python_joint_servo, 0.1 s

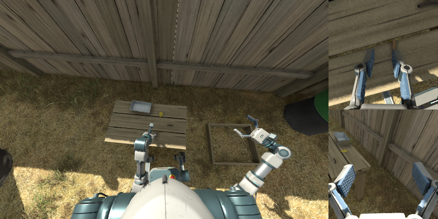R joints 8 26 54 108 112 -83 102, 427 -457 265, 74 67 -7, 66 -71 26, 96. L joints 7 -11 -17 132 -8 -92 163, 419 78 58, 41 -19 -89, -43 -90 0, 32. Torso joints 90. Base. Camera 287 -5 891, 36 -1 -93, -4 -100 0
right.servo_j([0.142, 0.448, 0.937, 1.879, 1.963, -1.455, 1.778])
right.gripper.move(0.096)
left.servo_j([0.119, -0.192, -0.294, 2.298, -0.139, -1.607, 2.837])
left.gripper.move(0.032)
torso.move(0.090)
base.move(0.000, 0.000, 0.000)

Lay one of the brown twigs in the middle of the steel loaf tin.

left.servo_j([0.090, -0.193, -0.335, 2.270, -0.137, -1.564, 2.815])
